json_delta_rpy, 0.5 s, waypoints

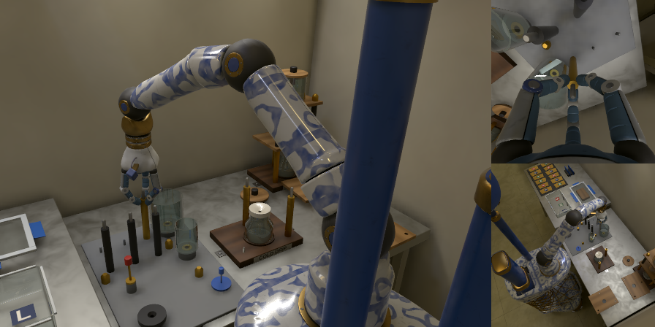R 599 163 129, 0 0 -100, 88 47 0, 12, tips 0 -14 145, 12 7 146, -12 7 145. Base. Camera -299 462 676, 75 -51 -43, -55 -84 3

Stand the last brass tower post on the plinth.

{"arm": {"position": {"x": -3.4, "y": 0.5, "z": 56.9}, "rotation": {"roll": 0.0, "pitch": 0.0, "yaw": 1.2}, "grip": 0.00, "thumb": {"thumb_x": 0.0, "thumb_y": 16.1, "thumb_z": -9.0}, "index": {"index_x": -20.8, "index_y": -12.4, "index_z": -14.7}, "middle": {"middle_x": 20.4, "middle_y": -11.8, "middle_z": -14.0}}, "base": {"forward": -0.1, "left": 0.2, "turn_left": 0.0}}
